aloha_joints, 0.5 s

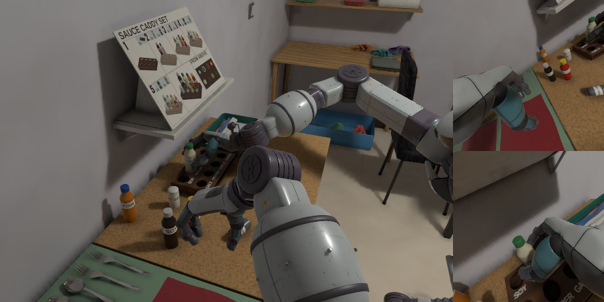R joints 142 42 -114 100 -149 50 -25, 971 -121 89, 58 58 -57, 71 -70 1, 58, tips 21 18 153, 30 97 155, 6 97 155. L joints 133 67 -68 118 76 -89 49, 698 314 212, 0 0 -100, -100 -1 0, 61, tips 21 -17 153, 30 -99 155, 6 -99 155. Torso joints 256. Base. Camera 487 792 768, 30 -79 -53, -94 -35 0
[2.318, 1.177, -1.189, 2.057, 1.330, -1.555, 0.851, 0.52, 0.021, -0.017, 0.153, 0.030, -0.099, 0.155, 0.006, -0.099, 0.155, 2.482, 0.728, -1.983, 1.742, -2.596, 0.867, -0.445, 0.49, 0.021, 0.018, 0.153, 0.030, 0.097, 0.155, 0.006, 0.097, 0.155, 0.256, 0.000, 0.000, 0.000]

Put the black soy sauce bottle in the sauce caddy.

[2.269, 1.201, -1.172, 2.049, 1.320, -1.459, 0.957, 0.52, 0.021, -0.017, 0.153, 0.030, -0.099, 0.155, 0.006, -0.099, 0.155, 2.488, 0.752, -1.983, 1.765, -2.597, 0.870, -0.451, 0.49, 0.021, 0.018, 0.153, 0.030, 0.097, 0.155, 0.006, 0.097, 0.154, 0.256, 0.000, 0.000, 0.000]
